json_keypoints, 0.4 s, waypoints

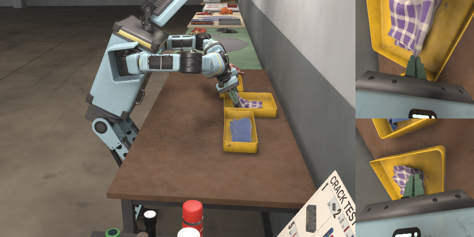R 582 -93 70, 47 0 -88, -88 0 -47, 3. L 585 68 72, 47 0 -88, -88 0 -47, 3. Base. Camera 516 -1957 701, -12 92 -37, 99 12 -1
{"right": {"points": [525.4, -93.5, 176.4, 591.6, -93.5, 75.7, 571.5, -93.4, 65.1]}, "left": {"points": [528.1, 67.8, 177.5, 574.5, 67.9, 66.3, 594.7, 67.9, 77.1]}, "base": [0.0, 0.0, 0.000]}

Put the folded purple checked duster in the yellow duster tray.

{"right": {"points": [522.3, -93.9, 174.5, 581.7, -92.8, 69.6, 560.5, -93.0, 60.2]}, "left": {"points": [523.2, 66.8, 175.7, 562.2, 67.3, 61.6, 583.2, 67.6, 71.2]}, "base": [0.0, -0.2, 0.000]}
